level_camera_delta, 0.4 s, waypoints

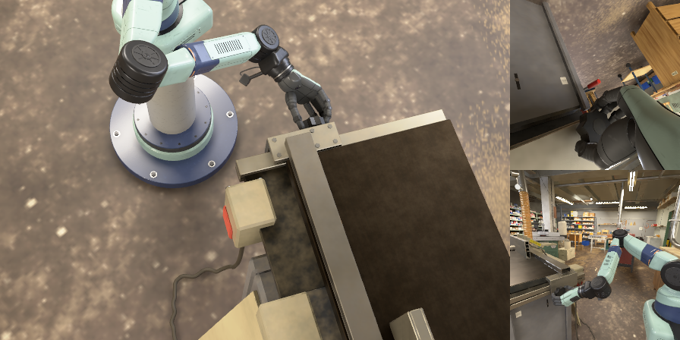R 223 1480 707, 29 0 -96, 72 66 22, 51, tips 23 18 124, 22 84 126, 3 85 126, -14 76 122, -28 76 109. Camera 2295, 5 93 37, 100 -6 0

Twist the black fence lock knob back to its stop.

R494500517500500499543t495476500i499521499m501517499r501521500l500521497
